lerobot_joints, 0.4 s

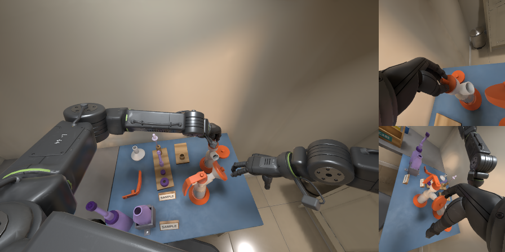R joints 107 63 -125 138 86 -34 -7, 341 -118 278, -1 1 -100, 21 98 1, 81, tips 12 -11 103, 20 89 104, 6 89 105, -8 33 55, -18 33 50. L joints 70 33 -91 107 41 -56 57, 504 8 208, -2 -7 -100, -87 49 -1, 9, tips 12 -29 104, 21 -52 105, 6 -49 105, -8 -36 47, -18 -35 43. Torso joints 920. Base. Camera 130 18 727, 63 16 -76, 24 -97 0
{"right_j1.pos": 107.1, "right_j2.pos": 63.3, "right_j3.pos": -124.6, "right_j4.pos": 137.9, "right_j5.pos": 85.7, "right_j6.pos": -34.0, "right_j7.pos": -7.1, "right_grip.pos": 100, "right_thumb_x.pos": 12.3, "right_thumb_y.pos": -11.0, "right_thumb_z.pos": 103.0, "right_index_x.pos": 20.2, "right_index_y.pos": 89.4, "right_index_z.pos": 104.2, "right_middle_x.pos": 5.7, "right_middle_y.pos": 89.2, "right_middle_z.pos": 105.1, "right_ring_x.pos": -8.1, "right_ring_y.pos": 33.4, "right_ring_z.pos": 55.2, "right_little_x.pos": -17.9, "right_little_y.pos": 32.6, "right_little_z.pos": 49.8, "left_j1.pos": 69.6, "left_j2.pos": 32.8, "left_j3.pos": -90.8, "left_j4.pos": 106.7, "left_j5.pos": 41.4, "left_j6.pos": -56.3, "left_j7.pos": 57.2, "left_grip.pos": 12, "left_thumb_x.pos": 12.1, "left_thumb_y.pos": -28.5, "left_thumb_z.pos": 104.4, "left_index_x.pos": 20.6, "left_index_y.pos": -52.3, "left_index_z.pos": 105.3, "left_middle_x.pos": 5.5, "left_middle_y.pos": -48.7, "left_middle_z.pos": 104.8, "left_ring_x.pos": -8.1, "left_ring_y.pos": -36.1, "left_ring_z.pos": 47.2, "left_little_x.pos": -18.5, "left_little_y.pos": -35.3, "left_little_z.pos": 42.6, "t1.pos": 919.6, "forward.pos": 0.0, "left.pos": 0.0, "turn_left.pos": 0.0}

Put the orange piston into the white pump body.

{"right_j1.pos": 107.1, "right_j2.pos": 63.3, "right_j3.pos": -124.6, "right_j4.pos": 138.0, "right_j5.pos": 85.6, "right_j6.pos": -34.0, "right_j7.pos": -7.1, "right_grip.pos": 100, "right_thumb_x.pos": 12.4, "right_thumb_y.pos": -11.0, "right_thumb_z.pos": 103.1, "right_index_x.pos": 20.1, "right_index_y.pos": 89.5, "right_index_z.pos": 104.5, "right_middle_x.pos": 5.7, "right_middle_y.pos": 89.4, "right_middle_z.pos": 105.1, "right_ring_x.pos": -8.2, "right_ring_y.pos": 33.1, "right_ring_z.pos": 54.5, "right_little_x.pos": -17.5, "right_little_y.pos": 32.7, "right_little_z.pos": 49.1, "left_j1.pos": 69.7, "left_j2.pos": 32.8, "left_j3.pos": -90.7, "left_j4.pos": 106.9, "left_j5.pos": 41.6, "left_j6.pos": -56.5, "left_j7.pos": 57.2, "left_grip.pos": 26, "left_thumb_x.pos": 12.9, "left_thumb_y.pos": -20.5, "left_thumb_z.pos": 104.3, "left_index_x.pos": 20.1, "left_index_y.pos": -55.3, "left_index_z.pos": 105.3, "left_middle_x.pos": 5.4, "left_middle_y.pos": -55.4, "left_middle_z.pos": 104.9, "left_ring_x.pos": -8.1, "left_ring_y.pos": -33.6, "left_ring_z.pos": 51.3, "left_little_x.pos": -18.5, "left_little_y.pos": -33.7, "left_little_z.pos": 47.8, "t1.pos": 919.6, "forward.pos": 0.1, "left.pos": 0.0, "turn_left.pos": 0.0}
